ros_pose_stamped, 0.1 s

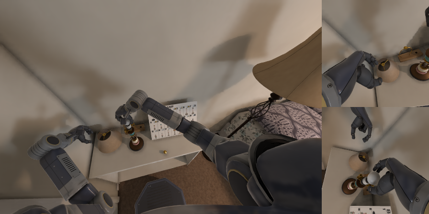R 492 107 373, 0 -1 -100, 52 85 -1, 53, tips 15 13 125, 24 80 125, 6 81 125, -10 41 64, -22 40 58. L 462 328 323, 4 -20 -98, -98 -17 0, 44, tips 15 -17 124, 24 -76 126, 6 -77 126, -10 -40 66, -21 -39 59. Base. Camera 108 -16 921, 62 -15 -77, -23 -97 0
right_pose: {position: {x: 0.4916, y: 0.1070, z: 0.3727}, orientation: {x: 0.272, y: 0.962, z: -0.007, w: 0.002}}
right_gripper: {position: 0.0526}
right_thumb: {thumb_x: 0.0146, thumb_y: 0.0127, thumb_z: 0.1247}
right_index: {index_x: 0.0237, index_y: 0.0798, index_z: 0.1253}
right_middle: {middle_x: 0.0062, middle_y: 0.0807, middle_z: 0.1255}
right_ring: {ring_x: -0.0098, ring_y: 0.0410, ring_z: 0.0636}
right_little: {little_x: -0.0216, little_y: 0.0396, little_z: 0.0581}
left_pose: {position: {x: 0.4624, y: 0.3285, z: 0.3231}, orientation: {x: 0.761, y: -0.640, z: 0.080, w: 0.067}}
left_gripper: {position: 0.0442}
left_thumb: {thumb_x: 0.0148, thumb_y: -0.0171, thumb_z: 0.1239}
left_index: {index_x: 0.0238, index_y: -0.0761, index_z: 0.1255}
left_middle: {middle_x: 0.0061, middle_y: -0.0765, middle_z: 0.1256}
left_ring: {ring_x: -0.0102, ring_y: -0.0399, ring_z: 0.0663}
left_little: {little_x: -0.0212, little_y: -0.0395, little_z: 0.0591}
base: {forward: 0.0000, left: 0.0000, turn_left: 0.000}

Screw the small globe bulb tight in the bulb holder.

right_pose: {position: {x: 0.4916, y: 0.1077, z: 0.3730}, orientation: {x: 0.074, y: 0.997, z: -0.002, w: -0.003}}
right_gripper: {position: 0.0528}
right_thumb: {thumb_x: 0.0148, thumb_y: 0.0121, thumb_z: 0.1247}
right_index: {index_x: 0.0237, index_y: 0.0800, index_z: 0.1254}
right_middle: {middle_x: 0.0062, middle_y: 0.0810, middle_z: 0.1255}
right_ring: {ring_x: -0.0098, ring_y: 0.0410, ring_z: 0.0656}
right_little: {little_x: -0.0213, little_y: 0.0395, little_z: 0.0583}
left_pose: {position: {x: 0.4624, y: 0.3283, z: 0.3232}, orientation: {x: 0.761, y: -0.640, z: 0.080, w: 0.067}}
left_gripper: {position: 0.0445}
left_thumb: {thumb_x: 0.0142, thumb_y: -0.0172, thumb_z: 0.1239}
left_index: {index_x: 0.0238, index_y: -0.0759, index_z: 0.1255}
left_ring: {ring_x: -0.0103, ring_y: -0.0398, ring_z: 0.0663}
left_little: {little_x: -0.0209, little_y: -0.0396, little_z: 0.0589}
base: {forward: 0.0002, left: -0.0001, turn_left: 0.000}
